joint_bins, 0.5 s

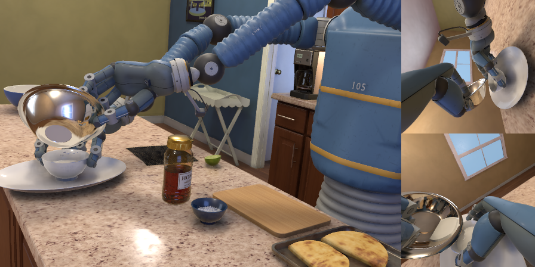R joints 93 17 38 52 -1 14 24, 1066 -200 978, 52 65 -56, 78 -63 0, 112, tips 27 -1 198, 41 141 199, 11 134 199, -19 69 90. L joints 113 -24 3 60 -2 24 -51, 1020 -91 1111, 83 21 -52, -38 90 -24, 0, tips 26 -58 197, 35 -81 199, 7 -83 199, -22 -95 194. Torso joints 360. Camera 1380 940 1352, -53 -81 -24, -84 53 7

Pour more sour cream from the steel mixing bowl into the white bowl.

128 128 128 128 128 128 128 162 128 128 128 128 128 128 128 128 128 128 128 128 128 131 137 127 142 127 101 0 128 128 128 128 128 128 128 128 128 128 128 128 128
